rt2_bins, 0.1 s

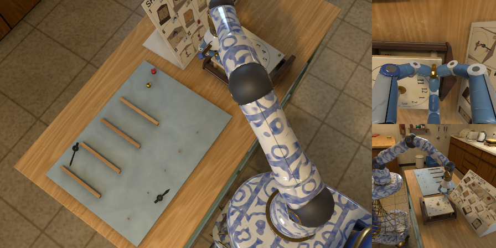R 531 -322 96, 0 0 -100, 83 -56 0, 11, tips 0 -14 132, 12 6 132, -11 6 131. Base. Camera 209 279 1213, 22 -28 -93, -82 -57 -3

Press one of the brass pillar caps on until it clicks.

0 129 128 125 128 128 126 255 128 128 128 128 128 128 128 128 128 128 128 128
